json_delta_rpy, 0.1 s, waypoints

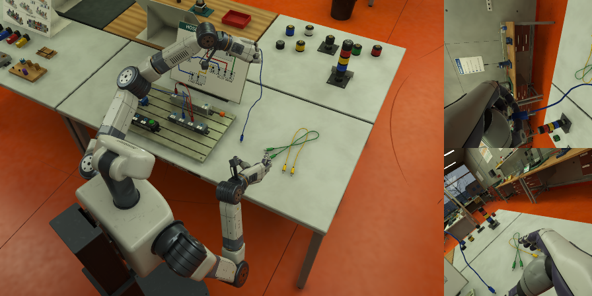R 520 -82 235, 58 72 -38, 76 -65 -6, 96, tips 15 -12 123, 21 106 124, 4 106 125, -13 107 122, -28 104 102. L 752 116 465, 79 6 -62, -8 100 0, 2, tips 15 -34 106, 19 -57 108, 7 -45 62, -10 -43 56, -22 -42 50. Base. Camera -149 -645 1400, 42 46 -78, 70 -71 -4

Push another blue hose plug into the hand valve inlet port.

{"right": {"position": {"x": 0.2, "y": 0.2, "z": 0.2}}, "left": {"position": {"x": 0.0, "y": 0.1, "z": 0.1}, "grip": 0.01, "thumb": {"thumb_x": 1.7, "thumb_y": -9.0, "thumb_z": -4.9}, "index": {"index_x": 1.3, "index_y": 8.9, "index_z": -4.7}, "middle": {"middle_x": 0.0, "middle_y": 0.1, "middle_z": -0.5}, "ring": {"ring_x": -0.1, "ring_y": -0.3, "ring_z": -0.2}, "little": {"little_x": 0.4, "little_y": 0.0, "little_z": 0.0}}}
